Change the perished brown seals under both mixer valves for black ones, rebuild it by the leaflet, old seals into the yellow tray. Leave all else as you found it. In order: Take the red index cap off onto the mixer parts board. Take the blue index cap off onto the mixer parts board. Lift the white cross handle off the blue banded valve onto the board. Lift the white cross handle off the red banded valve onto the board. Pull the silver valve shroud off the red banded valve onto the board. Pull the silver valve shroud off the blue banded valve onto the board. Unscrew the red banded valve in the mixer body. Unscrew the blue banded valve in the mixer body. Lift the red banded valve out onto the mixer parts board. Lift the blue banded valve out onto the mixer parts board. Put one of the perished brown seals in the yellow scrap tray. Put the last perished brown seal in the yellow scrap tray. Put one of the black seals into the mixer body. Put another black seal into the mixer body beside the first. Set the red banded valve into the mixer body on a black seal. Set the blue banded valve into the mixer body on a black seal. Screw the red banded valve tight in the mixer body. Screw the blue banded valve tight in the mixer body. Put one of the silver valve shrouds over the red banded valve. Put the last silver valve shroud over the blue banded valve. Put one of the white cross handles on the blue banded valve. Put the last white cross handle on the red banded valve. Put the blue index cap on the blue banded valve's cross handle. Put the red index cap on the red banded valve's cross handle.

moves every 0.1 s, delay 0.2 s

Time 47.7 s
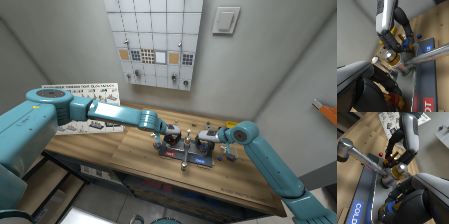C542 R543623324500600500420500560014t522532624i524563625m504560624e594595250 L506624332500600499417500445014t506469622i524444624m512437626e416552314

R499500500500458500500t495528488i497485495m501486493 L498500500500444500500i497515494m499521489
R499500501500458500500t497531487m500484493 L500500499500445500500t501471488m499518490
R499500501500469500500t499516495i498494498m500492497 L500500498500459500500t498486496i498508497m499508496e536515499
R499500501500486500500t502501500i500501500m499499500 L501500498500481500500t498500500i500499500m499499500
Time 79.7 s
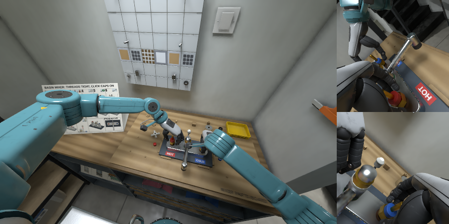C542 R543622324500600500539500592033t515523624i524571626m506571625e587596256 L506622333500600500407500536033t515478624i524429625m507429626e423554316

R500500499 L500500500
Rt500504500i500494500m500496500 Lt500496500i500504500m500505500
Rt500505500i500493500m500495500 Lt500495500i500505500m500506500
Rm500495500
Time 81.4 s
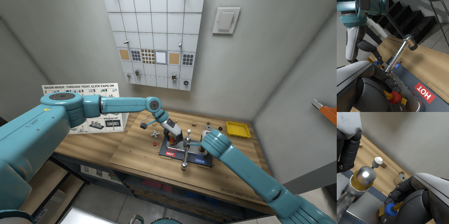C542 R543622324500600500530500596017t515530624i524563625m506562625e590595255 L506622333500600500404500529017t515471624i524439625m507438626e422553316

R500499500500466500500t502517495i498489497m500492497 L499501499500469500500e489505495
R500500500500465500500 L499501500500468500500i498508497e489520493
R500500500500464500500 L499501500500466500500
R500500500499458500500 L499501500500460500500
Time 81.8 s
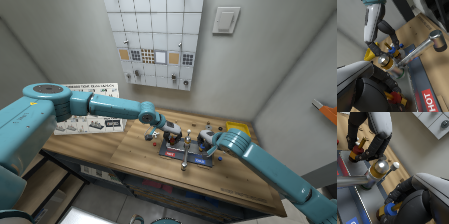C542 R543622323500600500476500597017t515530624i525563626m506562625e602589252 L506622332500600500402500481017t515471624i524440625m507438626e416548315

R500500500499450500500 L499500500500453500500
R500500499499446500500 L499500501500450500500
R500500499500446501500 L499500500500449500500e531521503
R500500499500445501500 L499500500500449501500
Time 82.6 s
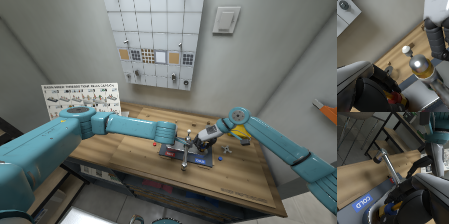C542 R543621323500600500400500491017t516530624i525562626m506562625e600575267 L506621333501600499494499400017t515470624i524439625m506438626e431567313

R500501500500542499500t500498500i500502500m500502500 L500501499500537501500t500501500i499498500m500498500
R500500500500553499500t501498500i500502500m500502500 L499501499500546500500t500502500i500498500m500498500
R500500500500554500500t501495500i500506500m500505500 L500500500500548500500t500505500i500494500m500494500e464479498
R499499500501554501500t500495500i499507500m500507500e510517473 L500500500499548500500t500506500i500492500m500493500
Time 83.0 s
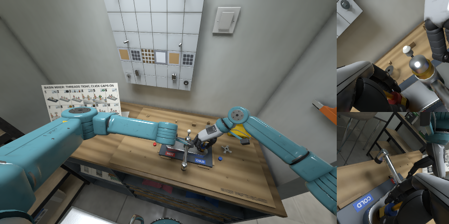C542 R543622323501600499400501508021t515528624i525564626m506564625e603576264 L506622333500600500480500402021t515473625i524437625m506436626e428566313

R499499500502553501500i499505500m500507500 L500500500499547499500t500503500m500495499
R499498500502549501500m500503500 L500499500500543499500i500497500
R499498501501543500500 L500499500500538499500e498473505
R499499501501539500500 L500499501499534499500
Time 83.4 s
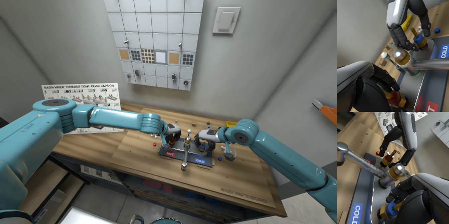C542 R543622323501600499435501576032t516523624i524571626m506571625e607582253 L506622332499600500422499438033t515478625i524429625m506429626e416557313

R500499501501537500500m500499500 L500499502500532499500
R500499500501536500500 L500499501500532499500
R499499500501536500500 L500499501500532500500e509514501
R499499501501541499500 L501500500500536500500e513526500
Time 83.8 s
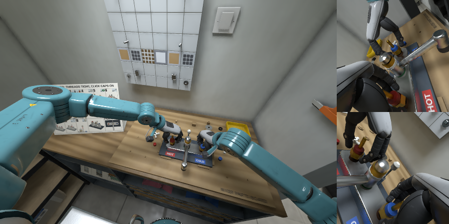C542 R543622323500600499482501598033t516523624i524571626m506571625e600589253 L506622332499600500402499479033t515477625i524429625m506429625e417548315

R499500501500549499500 L501501499500543500500
R499499500500540500500 L500500499500535499500
R499499499501520500500 L501499500500517499500
R500499499 L500499500500505500500
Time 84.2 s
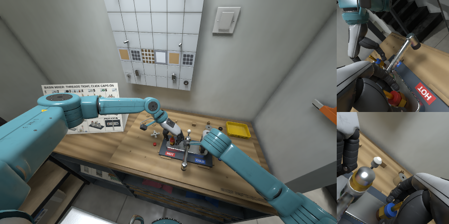C542 R543622324500600499548501588033t516523624i524571626m506571625e585596257 L506622333500600500408500538033t515477625i524429625m506429625e423556316

L500500500
hold
hold
hold
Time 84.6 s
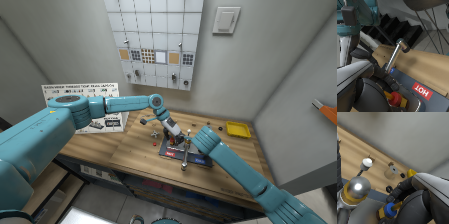C542 R543621323499600500563500578033t516523624i524571626m506571625e580597258 L506621333501600500415501552033t515477625i524429625m506429625e426557316

Rt499503500i500495499m500497500 Lt500496500i500504500m500503500
Rt499505500i500493499m500495500 Lt500494500i500505500m500505500
Rm500495500 Lt500494500i500505500
Rt500504500i500495500m500495500 Lt500495500i500505500m500505500
Rt500504500i500496500m500495500 Lt500498500i500505500m500505500
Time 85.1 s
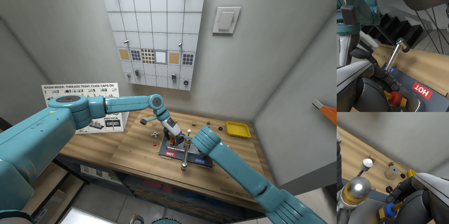C542 R543621323500600500563500578028t515525624i524567625m506569625e580597258 L506621333501600500415501552028t515474625i524432625m506431625e426557316

Rt500504500i500501500m500495500 Lt500501500i500505500m500505500
Rt500499500m500495500 Li500506500m500501500
Rt501504499i499497499m500498499 Lt500494498i499502499m500502499
Rt501512497i499493499m500495498 Lt501485496i499504498m500505498
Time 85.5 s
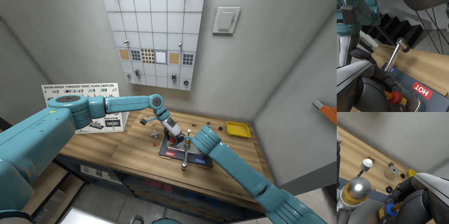C542 R543621323500600500563500578020t515528625i524564625m506563626e580597259 L506621333501600500415501552021t515473625i524437626m506437626e426557316

Rt501512497m500496497 Lt502480494i498506497m499507496
R500500500500496500500t501509497i499495499 L500500500500496500500t501485496i499506498m500506497
R500500500500480500500t501511497i499494499m500495498 L500499500500480501500
R500499500500464500500t501513496i499493498m500495498 L500499500501463501500m500506498e476484497
R500499500500459500500 L500499500501459500500t502486496i498507498
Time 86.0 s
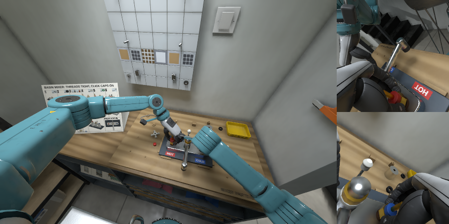C542 R543621323500600500561500579018t515530624i524563625m506562625e581597258 L506621333501600500413501550017t515470624i524438625m506437625e426557316

R500499500500462500500t501514496i499492497m499494497 L500499500500463499500t502484495m499507497
R500498500500465500500t501516495i499491497m499493497e530484493 L500499500499465499500t502482494i498509497m500508497e488494497
R500498500500465500500t501518495i498490497m500492497 L500498499499465500500t502481494m500509497e489513493
R500498500500462501500t501518494i498490497m500492497 L501498499500461500500e491534489
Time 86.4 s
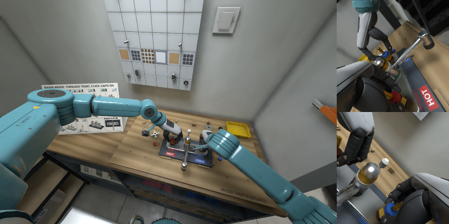C542 R543621323500600500518500598018t515530624i524563626m507562625e594593254 L506621333499600501400499505017t515470624i524438625m506437625e417550315

R500498500500459501500 L500499500500458500500e498538489
R500498501500470501500 L500499501500469499500t503482494
R501498501500487501500 L500499501501486499500
R500500500
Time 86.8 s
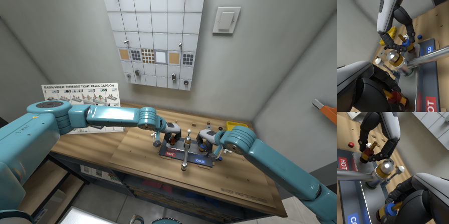C542 R543621323501600500464500593017t515531624i524563625m506562625e605585252 L506621332499600500412499453017t514469624i524438625m506437625e414561311

hold
hold
R500499500 L500499500
R500497500 L500497500
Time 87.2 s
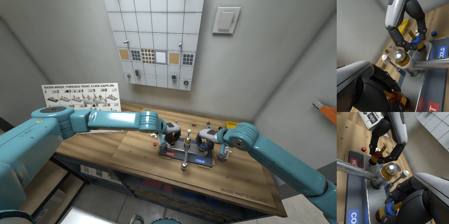C542 R543620323500600500447500585017t515531624i524563625m506562625e607583252 L506621333501600500423501436016t515469624i524438625m506437625e414563310

R500496500 L500496500
hold
hold
hold
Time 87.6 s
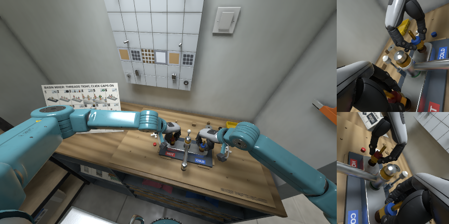C542 R543619323500600500447500585017t515531624i524563625m506562625e607583253 L506620333500600500423501436016t515469624i524438625m506437625e414563311

R500493500 L500493500
R500485500 L500485500
R500480500 L500480500
R503481501 L499482503500499500500
R517494508500502500500 L495494516499495500500
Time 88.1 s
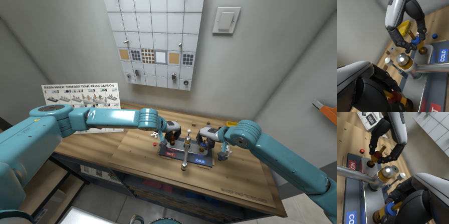C542 R543616323500600500447500585017t515531624i524563625m506562625e607582253 L506617333501600500423501436016t515469624i524438625m506437625e414561311

R533508514500504500500 L491507532499492500500
R542516518499506500500t502517495i498489497 L488515542500490500500
R545517519500506500500 L487517544500489500500
R546517520500506500500 L487517545500489500500e507503502
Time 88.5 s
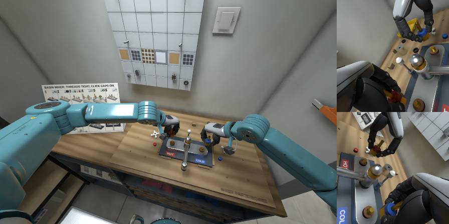C542 R550614327500600500449500586017t515531624i524563625m506562625e610579253 L504614340500600499427500431016t515469624i524438625m506437625e414559311

R546517520500506499500 L487517545501489500500e510502503
R546517520501506499500 L487518545501489500500
R545517519501506500500 L487521542501489500500
R536521515500505500500 L490522534501491500500
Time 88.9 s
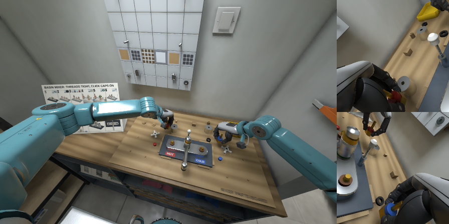C542 R569621335500600499457501590017t515530624i524563626m506562625e613578250 L499621359501600499439500420016t515469624i524438625m506437625e417561312

R525523511500504500500 L494522524501494500500
R512521506 L497520512
R504517502 L499516504
R500510499 L500509500500499500500
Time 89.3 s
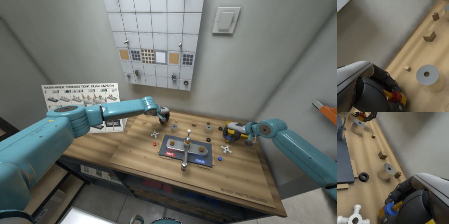C542 R585630341499600499464501593017t515530624i524563626m506562625e612579250 L494630374500600499450500413016t515469624i524438625m506437625e423565313

hold
L500500500
R500500500
Lt502484495
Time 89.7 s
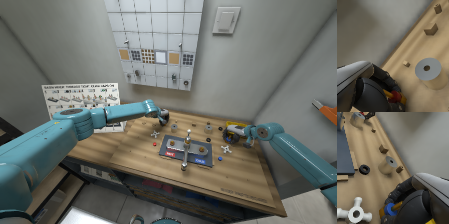C542 R586635342500600500464500593017t515530624i524563626m506562625e611580250 L494635375500600499451500413016t515469624i524438625m506437625e425567312

Rt503514496i498490497m500494498 Lt502486496i498508498m500507497
Rt502510498i499493498m500496499 Lt501490498i499506499m500505498
Rt500504499i500498499m500499499 Lt500496499i500502499m500502499
Rt499500500i500501500m500501500 Lt500500499i500500499m500499500
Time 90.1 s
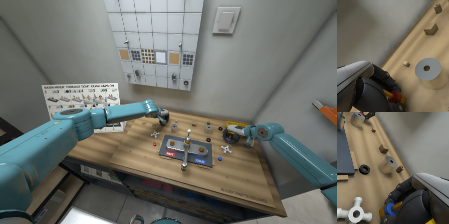C542 R586635342500600500464500593017t515530624i524563626m506562625e611580250 L494635375500600500451500413017t515469624i524437625m506437625e425567312

Rt499499500m500502500 Lt500501500i500499500
Rt500498500i500502500m500502500 Lt500501500i500498500m500498500
Rt500498500i500502500m500502500 Lt500502500i500497500m500498500
R500499500t500495500i500507500m500506500 L500499500t500505500i499494500m500494500
R500492500t500490500i499511500m500511500 L500491500t500510500i499489500m500489500
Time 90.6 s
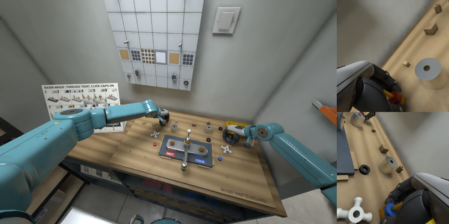C542 R586635342500600500464500593021t515528624i524565626m506564625e611580250 L494635375500600500451500413021t515472624i525436625m506436625e425567312

R500483500t500492500i500509500 L500482500
R500476500i500505500 L500476500i500494500m500494500
R500473500 L500474499e494485504
R500472501t501499500 L500472500
